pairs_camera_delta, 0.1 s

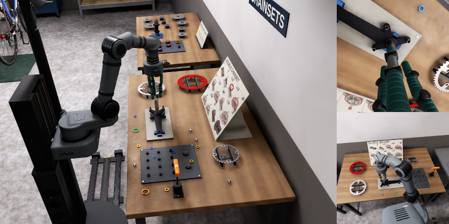R -69 -93 1768, 5 83 55, -98 -5 17, 34. Base. Camera 1070, -5 -82 -57

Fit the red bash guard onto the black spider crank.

position x=+0 y=+0 z=+0 | base forward=+0 left=+3 turn_left=+0.0
